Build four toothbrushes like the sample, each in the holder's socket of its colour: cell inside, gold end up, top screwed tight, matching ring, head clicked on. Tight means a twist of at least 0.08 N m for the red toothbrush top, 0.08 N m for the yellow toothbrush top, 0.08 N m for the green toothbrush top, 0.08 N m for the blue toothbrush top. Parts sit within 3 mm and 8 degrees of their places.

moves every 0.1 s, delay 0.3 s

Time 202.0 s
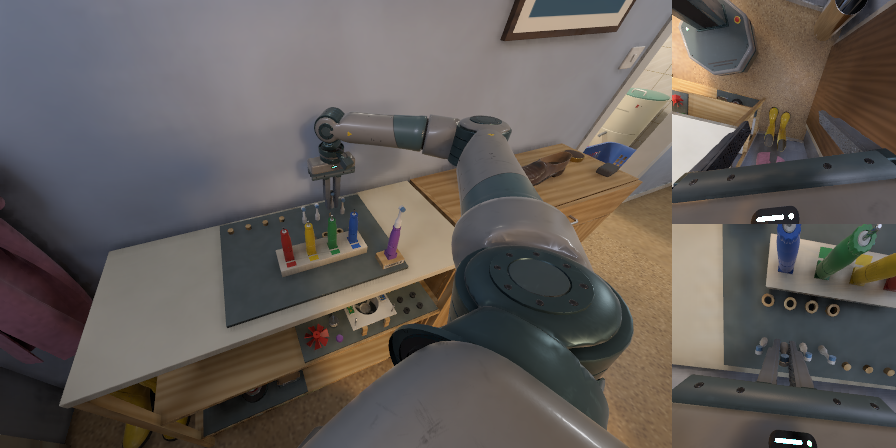C544 R498628405500600501406500465015e577559374 L342588219500600500428500430128e371504141 E456544

R525458452
R524463453
R522469458
R517480467
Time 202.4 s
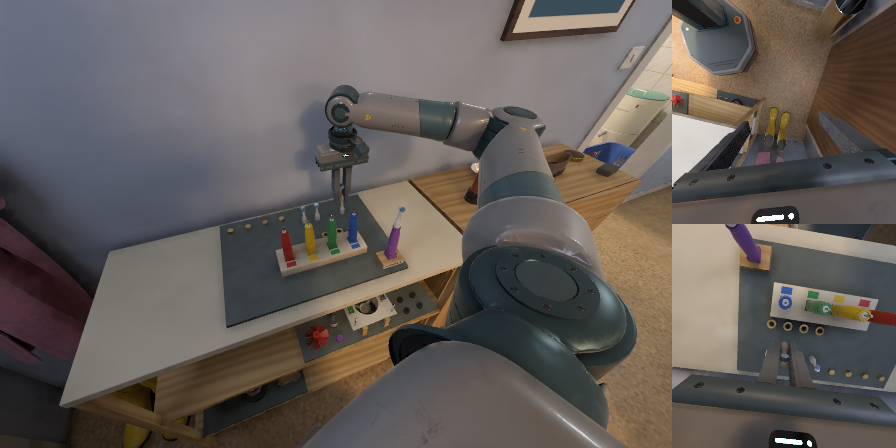C544 R505613391499600501406500465015e588554369 L341588220500600500428500430128e371504141 E456544

R511491478
R506499488
R502502495
R501503498
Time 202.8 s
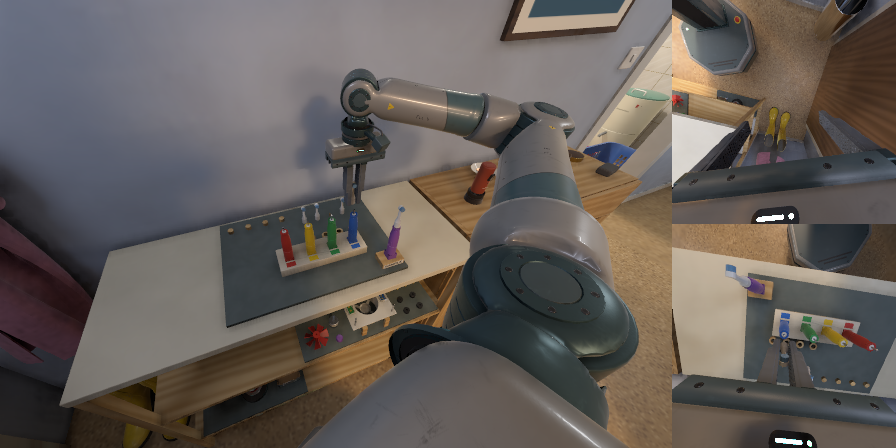C544 R511605379500600501406500465015e594552366 L341588220500600500428500430128e371504141 E456544

hold
R501502499
hold
hold
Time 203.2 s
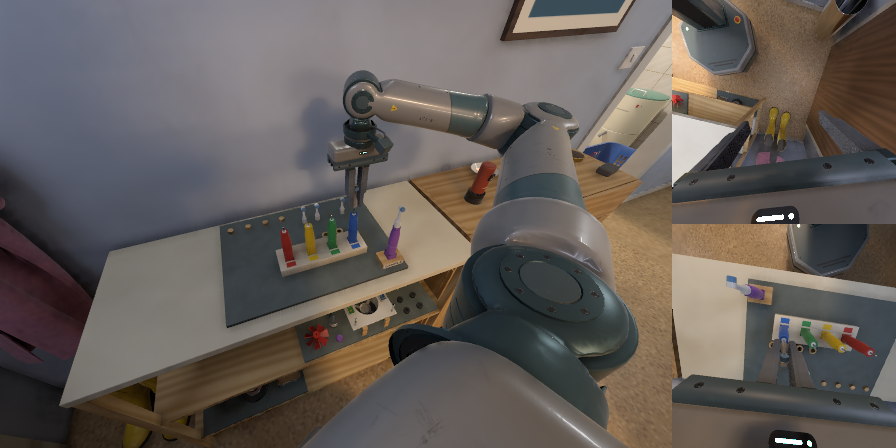C544 R512606378500600500406500465015e595552366 L341588220500600500428500430128e371504141 E456544

hold
R501502498
R502504498
R502505498
R501505499
